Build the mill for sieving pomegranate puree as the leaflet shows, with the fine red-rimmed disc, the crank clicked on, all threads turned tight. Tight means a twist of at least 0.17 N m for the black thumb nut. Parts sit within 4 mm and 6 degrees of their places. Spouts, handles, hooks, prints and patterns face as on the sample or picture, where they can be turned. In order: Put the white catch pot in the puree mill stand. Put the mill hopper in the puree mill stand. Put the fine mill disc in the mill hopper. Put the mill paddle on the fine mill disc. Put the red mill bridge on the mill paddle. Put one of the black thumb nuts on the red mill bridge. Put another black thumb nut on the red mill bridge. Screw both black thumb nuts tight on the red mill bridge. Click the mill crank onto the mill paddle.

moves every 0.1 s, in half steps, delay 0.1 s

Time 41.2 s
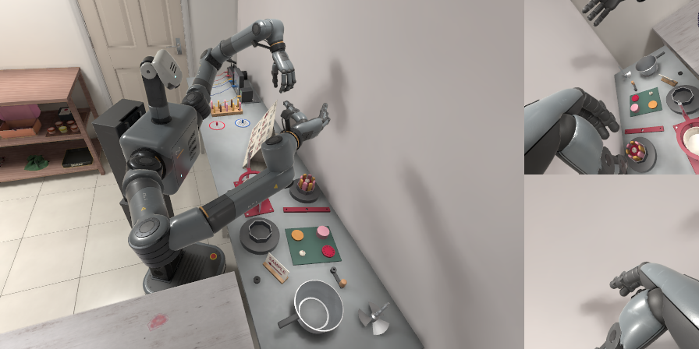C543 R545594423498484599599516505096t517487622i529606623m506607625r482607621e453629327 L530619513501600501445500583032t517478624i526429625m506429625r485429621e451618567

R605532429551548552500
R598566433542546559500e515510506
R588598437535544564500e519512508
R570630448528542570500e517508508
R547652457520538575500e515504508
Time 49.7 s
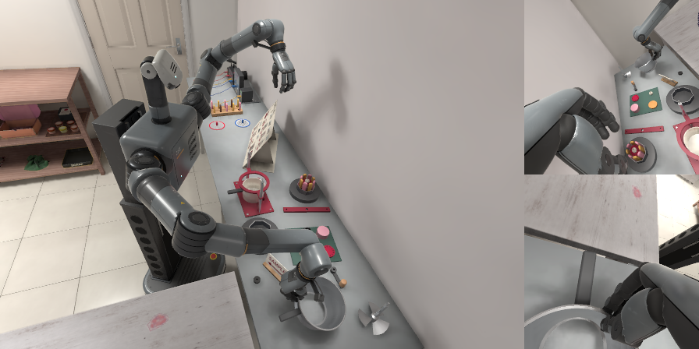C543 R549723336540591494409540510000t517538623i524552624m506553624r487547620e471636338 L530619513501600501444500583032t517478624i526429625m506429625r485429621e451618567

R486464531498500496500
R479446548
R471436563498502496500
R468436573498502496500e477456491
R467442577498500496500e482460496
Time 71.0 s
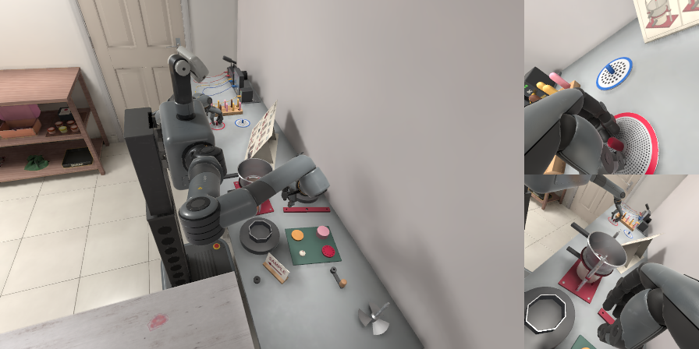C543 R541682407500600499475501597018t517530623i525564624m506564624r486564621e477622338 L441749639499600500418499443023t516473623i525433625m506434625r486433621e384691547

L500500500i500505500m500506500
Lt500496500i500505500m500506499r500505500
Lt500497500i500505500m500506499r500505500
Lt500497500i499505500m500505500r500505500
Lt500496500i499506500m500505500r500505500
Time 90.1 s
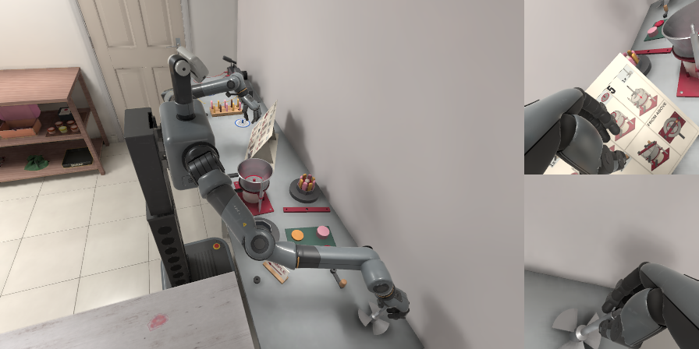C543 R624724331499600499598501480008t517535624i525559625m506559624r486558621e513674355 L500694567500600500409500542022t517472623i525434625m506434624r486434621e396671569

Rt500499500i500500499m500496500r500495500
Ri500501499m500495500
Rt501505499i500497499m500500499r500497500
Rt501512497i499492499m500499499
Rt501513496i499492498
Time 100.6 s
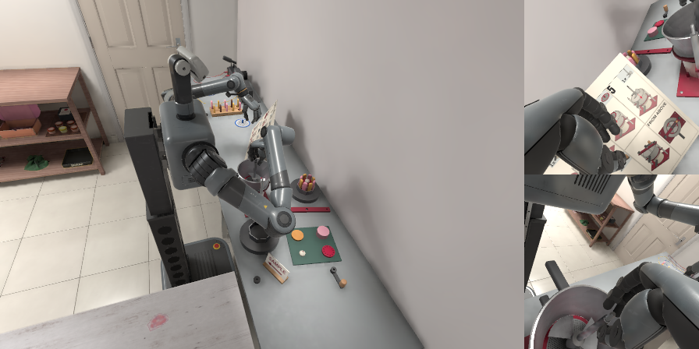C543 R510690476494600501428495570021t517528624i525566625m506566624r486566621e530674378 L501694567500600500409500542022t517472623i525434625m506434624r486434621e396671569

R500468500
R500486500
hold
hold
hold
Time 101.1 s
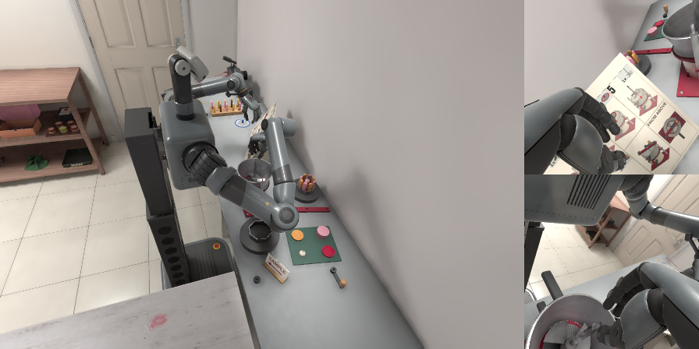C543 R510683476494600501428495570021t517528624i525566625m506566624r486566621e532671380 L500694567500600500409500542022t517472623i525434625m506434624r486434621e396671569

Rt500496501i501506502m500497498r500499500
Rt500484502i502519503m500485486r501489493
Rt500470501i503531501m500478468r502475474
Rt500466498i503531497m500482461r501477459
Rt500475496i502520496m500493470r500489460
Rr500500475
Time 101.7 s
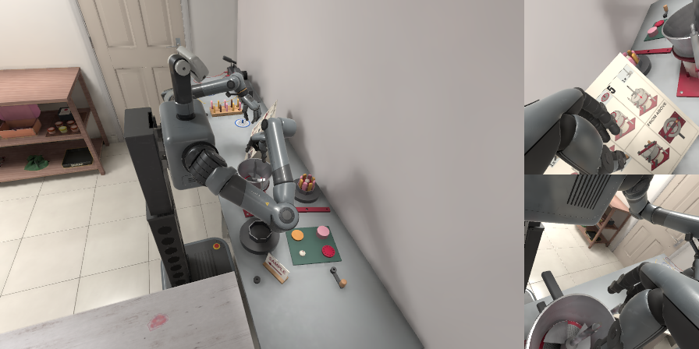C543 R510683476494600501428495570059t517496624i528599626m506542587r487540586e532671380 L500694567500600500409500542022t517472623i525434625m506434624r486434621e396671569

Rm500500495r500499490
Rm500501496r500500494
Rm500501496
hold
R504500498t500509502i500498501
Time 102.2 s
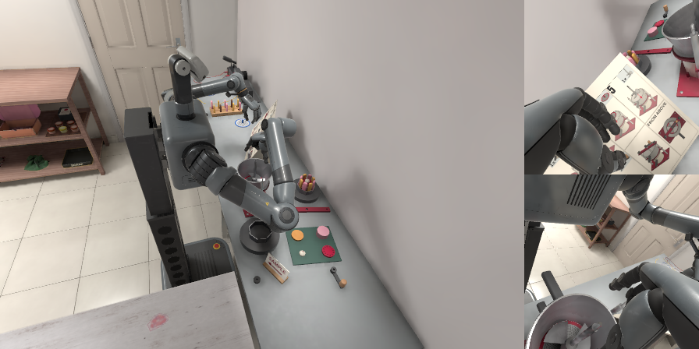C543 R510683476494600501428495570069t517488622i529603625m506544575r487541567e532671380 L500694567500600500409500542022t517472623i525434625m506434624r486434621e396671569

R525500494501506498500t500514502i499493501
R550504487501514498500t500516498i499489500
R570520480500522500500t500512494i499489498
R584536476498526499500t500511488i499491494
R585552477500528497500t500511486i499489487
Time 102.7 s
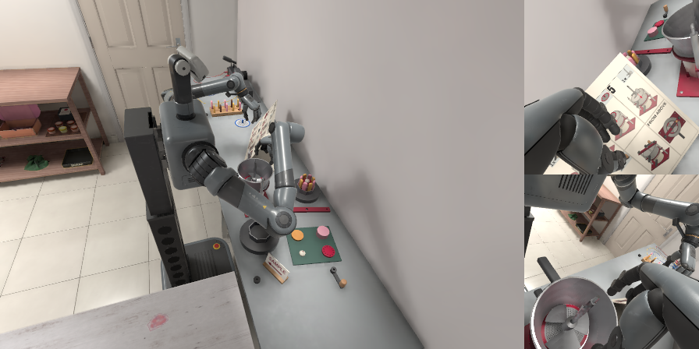C543 R522686473495600501437496578043t517507620i527589624m506544575r487541567e530671375 L500694567500600500409500542022t517472623i525434625m506434624r486434621e396671569

R578562479500528497500t500510490i499489486
R574568481500528497500t500503495i499491490
R572568481500528497500t500502499i500497496
R570570480501528498500t500502499i500501500
R569572482501528498500t500501500i500499500
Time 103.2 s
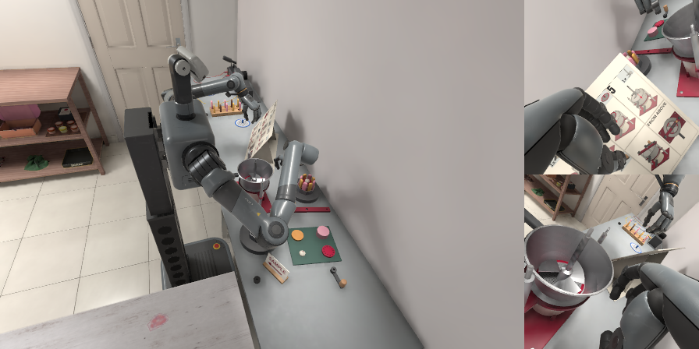C543 R543704467496600502460497592026t517517608i527576609m506544575r487541567e523674367 L500694567500600500409500542022t517472623i525434625m506434624r486434621e396671569

R569574482500528497500
R568576483500528497500
R568574483500528497500
R566574482500528497500
R566574482500528497500
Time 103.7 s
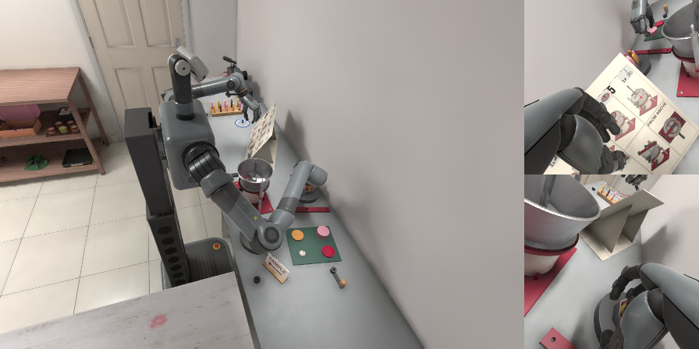C543 R562724462498600502485497599025t517518608i527575609m506544575r487541567e519680365 L500694567500600500409500542022t517472623i525434625m506434624r486434621e396671569

R566574485500528497500
R566574485500528497500
R560570487501526498500
R536556492501516498500
R515540496498508499500
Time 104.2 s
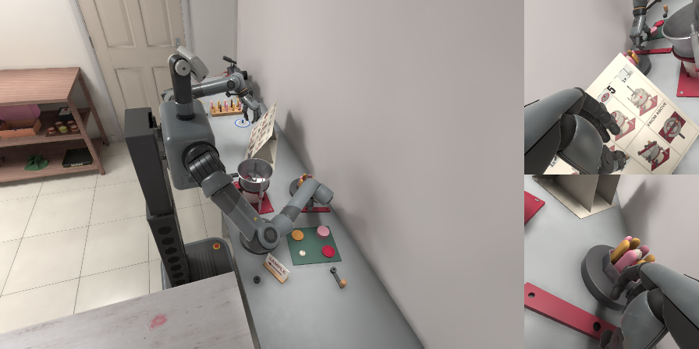C543 R579745457499600502510498599025t517518608i527575609m506544575r487541567e517686370 L501694567500600500409500542022t517472623i525434625m506434624r486434621e396671569

R504520501
R500504503501500498500
hold
hold
R497508498
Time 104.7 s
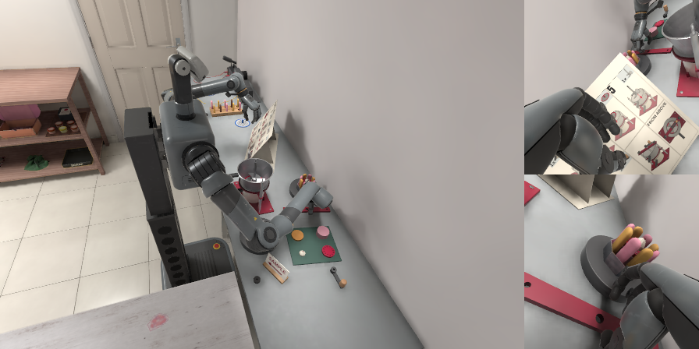C543 R580748457500600502512498599025t517518608i527575609m506544575r487541567e517688371 L500694567500600500409500542022t517472623i525434625m506434624r486434621e396671569

R496516495
R498524496499500502500
R498528499
R500526500
R500518500
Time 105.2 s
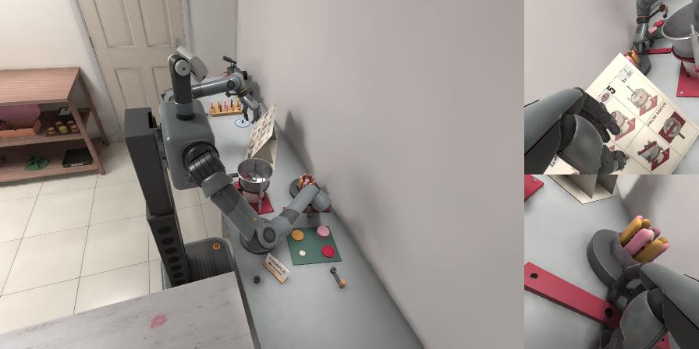C543 R580754456500600502512498599025t517518608i526574609m506544575r487541567e516689372 L500694567500600500409500542022t517472623i525434625m506434624r486434621e396671569

R499510502
R499504502500500500500
hold
Ri500501500
hold
Rt501503500i500497500
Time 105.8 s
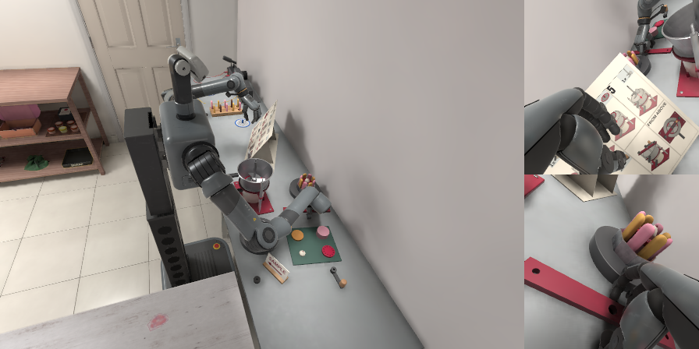C543 R580756456500600502512498599025t517518608i526574609m506544575r487541567e516690372 L500694567500600500409500542022t517472623i525434625m506434624r486434621e396671569

Rt500505500i499495500
hold
Rt500503500i500501500
R500500500t500502500i500502500
Rt500502500
Rt500502500
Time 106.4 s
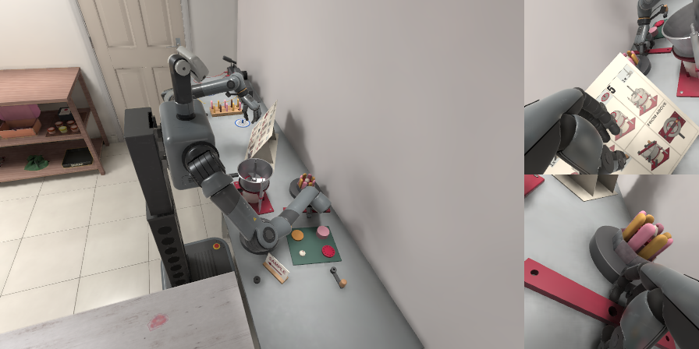C543 R580756456500600502512498599018t517523608i526572609m506544575r487541567e516690373 L500694567500600500409500542022t517472623i525434625m506434624r486434621e396671569

Rt500503500
Rt500503500
hold
hold
Rt500501500
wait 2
Rt500499499i500497499r500500499
Rt500502498i499494498m500500497r500500497
Rt501506497i500491497
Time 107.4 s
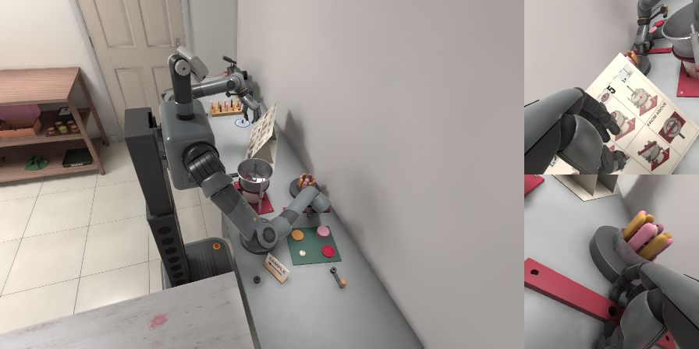C543 R580756456500600502512498599014t517527607i526571609m506544575r487541566e516690373 L500694567500600500409500542022t517472623i525434625m506434624r486434621e396671569

Rm500500497r500500497
Rt501507498i500493498m500500497r500500497
R500500500m500500497r500500497
R500502500m500500497r500500497
R500504500t501507498i500492498m500500497r500500497
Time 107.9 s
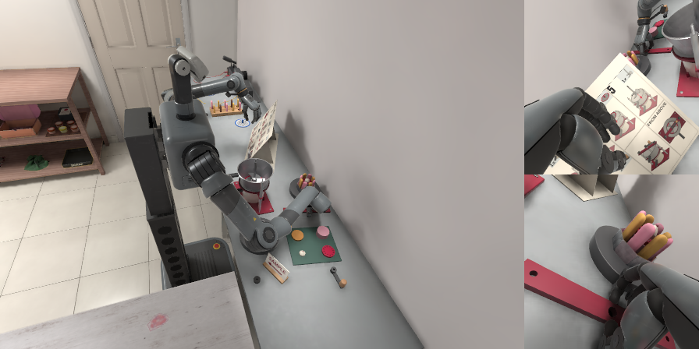C543 R580756456500600502512498599010t517529607i526568608m506544569r487541561e516690373 L500694567500600500409500542022t517472623i525434625m506434624r486434621e396671569

Rm500500497
Ri499492497m500500497r500501497
hold
Rm500501498
Rm500501498r500501499
hold
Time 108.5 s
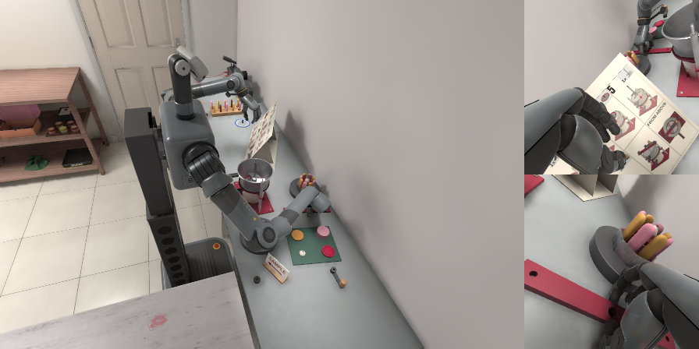C543 R580756456500600502512498599010t517529607i526568608m506545564r487542557e516690373 L500694567500600500409500542022t517472623i525434625m506434624r486434621e396671569

hold
R500500497
R500494497
R500482497
R500470500
R500470500
R500476500
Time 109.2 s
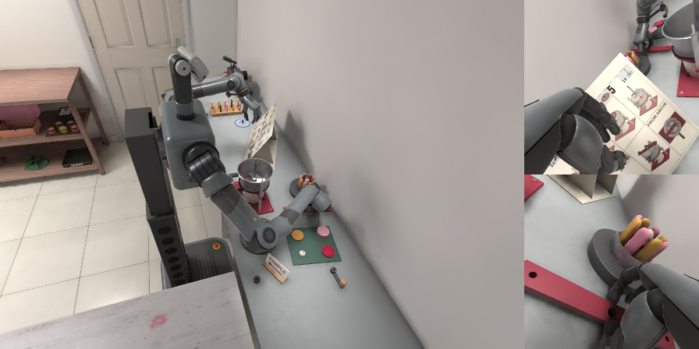C543 R580752456500600502512498599010t517529607i526567608m506545563r486543556e516689372 L501694567500600500409500542022t517472623i525434625m506434624r486434621e396671569

R500486500t501508497
hold
hold
R493486502500492500500
R484468505500484500500
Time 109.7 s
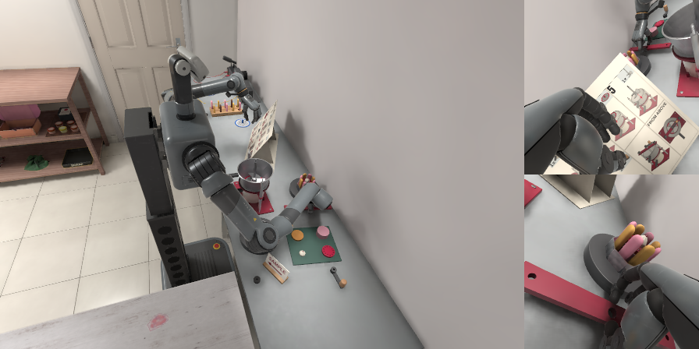C543 R580749456500600502512498599010t517529607i526568608m506545563r486543556e516688371 L501694567500600500409500542022t517472623i525434625m506434624r486434621e396671569

R474450508500474500500
R468440509500466500500
R464434511500462500500
R464432511499462502500
R462434511499462502500
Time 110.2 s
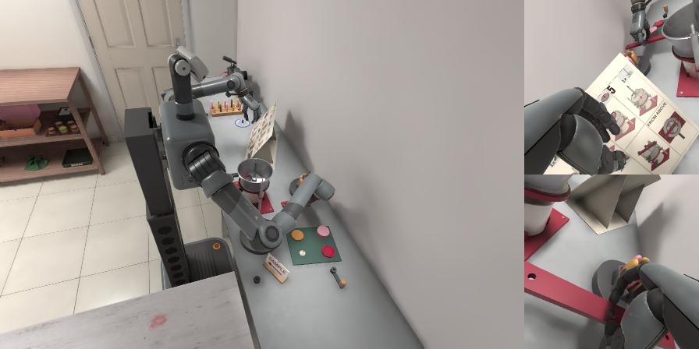C543 R573736458500600502486498599010t517529607i526568608m506545563r486543556e519683369 L501694567500600500409500542022t517472623i525434625m506434624r486434621e396671569

R460436513500460500500
R459436511500460500500
R458438513497462500500
R456440515497464500500
R454440515499462502500
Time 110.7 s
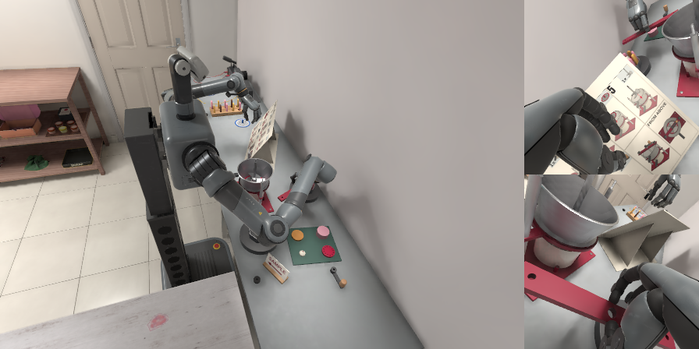C543 R562719461499600501452499588010t517529607i526568608m506545563r486543556e524678371 L501694567500600500409500542022t517472623i525434625m506434624r486434621e396671569

R452440514500462500500
R452440514500462500500
R454442515499462502500
R454442515499462502500
R451444515500462500500
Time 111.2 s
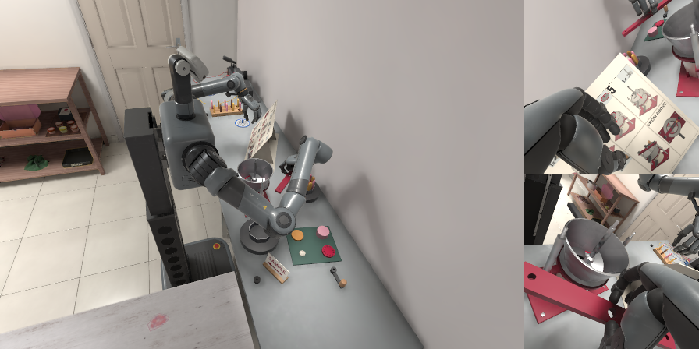C543 R550702465500600500424500565010t517529607i526567608m506545563r486543556e530673377 L500694567500600500409500542022t517472623i525434625m506434624r486434621e396671569

R451446515500462500500
R444456518499462502500
R436466519499462502500e521472528
R432474521500464500500e522462524
R432478521500464500500e521460528
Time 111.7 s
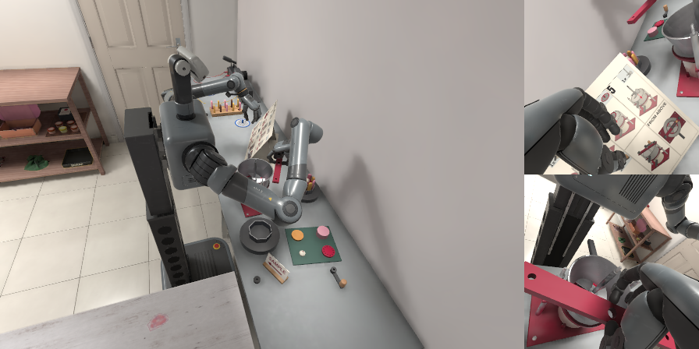C543 R535690470499600500406500533010t517529607i526568608m506545563r486543556e536668386 L501694567500600500409500542022t517472623i525434625m506434624r486434621e396671569

R430480520500462500500e519466534
R429482521500462500500e516476542
R432490521500464500500e512486547
R438500519500468500500e511480538
R462512511500480500500e506486522
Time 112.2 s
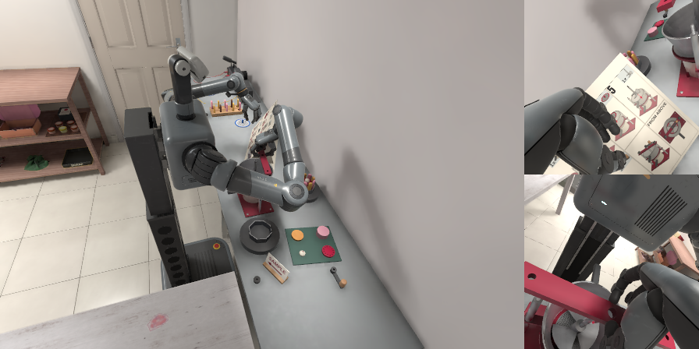C543 R516685476501600500400501498010t517529607i526568608m506545563r486543556e540660396 L501694567500600500409500542022t517472623i525434625m506434624r486434621e396671569

R486520505e501500506
R498516499
R502506497
R501502498t503508497i499492497
hold
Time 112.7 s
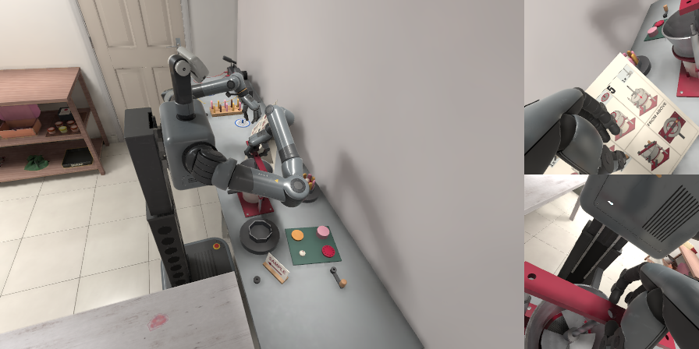C543 R511688477501600500401501489010t517529607i526567608m506545563r486543556e541659399 L501694567500600500409500542022t517472623i525434625m506434624r486434621e396671569

hold
R500498500
hold
R498502499502498501500
R498506499503496500500
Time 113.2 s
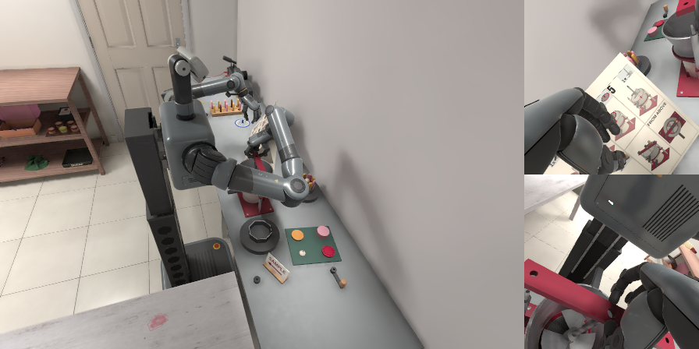C543 R511689477501600500401501489010t518529607i526567609m506545563r486543556e541659399 L501694567500600500409500542022t517472623i525434625m506434624r486434621e396671569

R498510499501496498500
R498514499
R500516500
R500516500
R500516500
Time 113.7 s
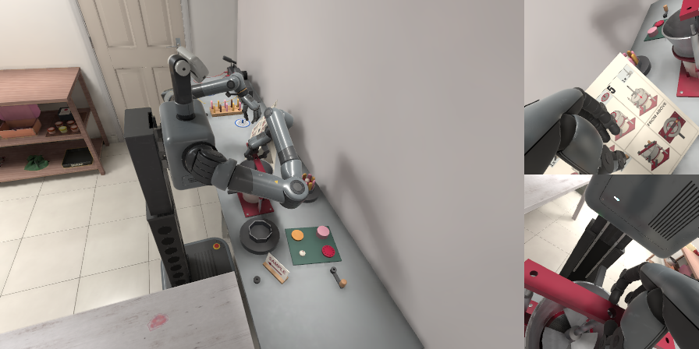C543 R510692477501600501401501487010t518529607i526567609m506545563r486543556e540661398 L500694567500600500409500542022t517472623i525434625m506434624r486434621e396671569

R500514500
R500510500
R499506502
hold
R500500500
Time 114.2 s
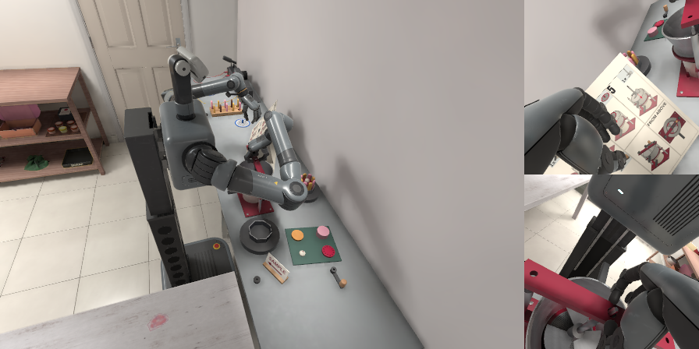C543 R510695477501600501401501487010t518529607i526567609m506545563r486543556e540662398 L500694567500600500409500542022t517472623i525434625m506434624r486434621e396671569

hold
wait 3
R500500500500498500500
R500504500
R500506500
R501506498
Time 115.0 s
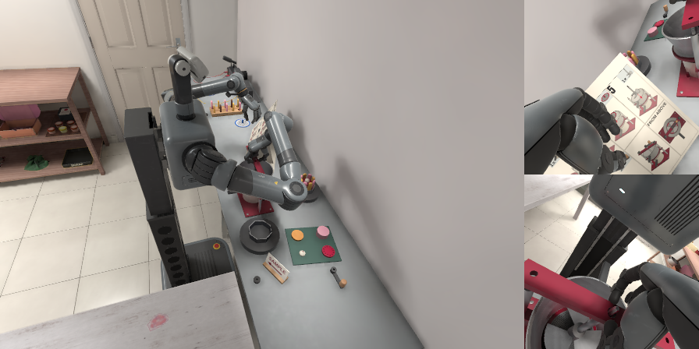C543 R510696478501600501401501486010t518529607i526567609m506545563r486543556e540662398 L500694567500600500409500542022t517472623i525434625m506434624r486434621e396671569

R501508498498500499500
R500510500
R500508500
R498508499
R498510499
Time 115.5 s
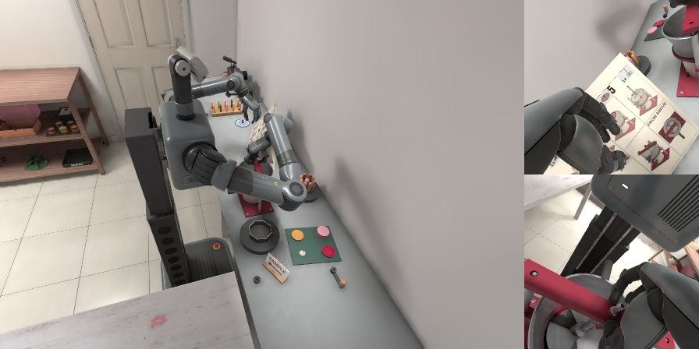C543 R511698477501600500401501486010t518529607i526567609m506545563r486543556e540663398 L500694567500600500409500542022t517472623i525434625m506434624r486434621e396671569

R500510500
R500508500
R500508500
R500508500
R500506500
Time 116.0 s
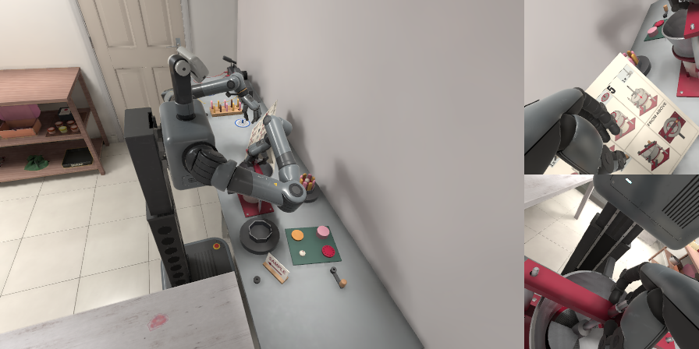C543 R510701477501600500401502486010t518529607i526567609m506545563r486543556e539665398 L500694567500600500409500542022t517472623i525434625m506434624r486434621e396671569

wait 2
R500502500t500504499i499496499
Rt500501500i500499500
Rt500499500i500501500
Rt500498500i500502500
Rt500497500i500502500
Rt500497500i500503500
Rt500493500i500505500m500499504r500499504
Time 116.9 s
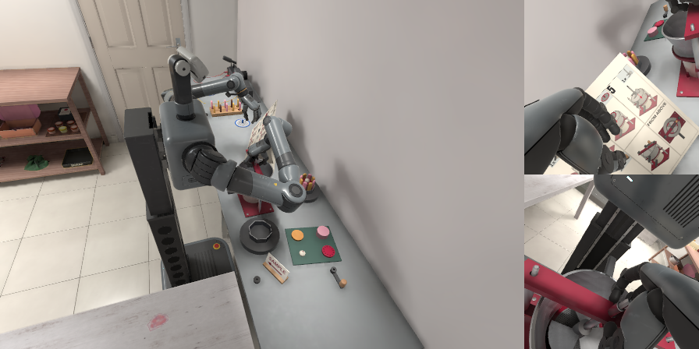C543 R510702477501600500401501486014t517527607i526569609m506545563r486543556e539665398 L500694567500600500409500542022t517472623i525434625m506434624r486434621e396671569

Rt500494501i500503500m500500506r500498506
Rt500496500m500500506r500498507
Rt500498500m500500506r500499505
R498496499m500500505r500500504
R498488499m500500504
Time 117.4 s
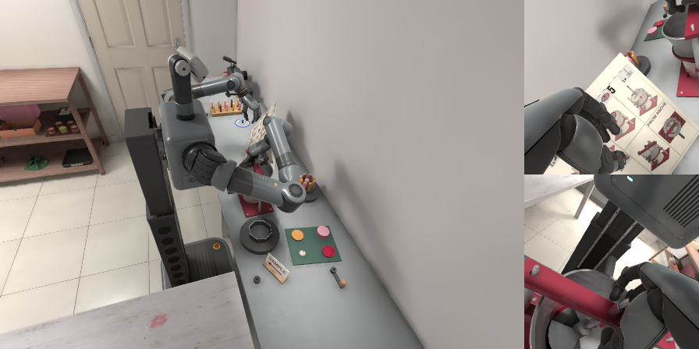C543 R510702477501600500401501486022t517520608i526573609m506544570r487540564e539665398 L500694567500600500409500542022t517472623i525434625m506434624r486434621e396671569

R500470500r500500502
R500446500
R500440500
R500448500
R500466500
